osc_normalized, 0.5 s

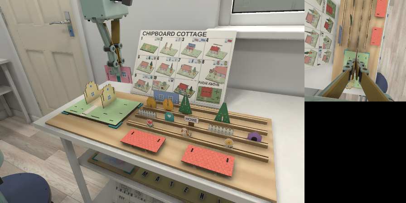R 391 -562 185, 1 -2 -100, -100 0 -1, 2. Base. Camera -94 -961 382, 77 43 -47, 46 -89 -6

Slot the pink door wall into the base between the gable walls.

[-0.105, 0.651, -0.093, 0.000, 0.000, 0.000, 1.00, 0.000, 0.000, 0.000]
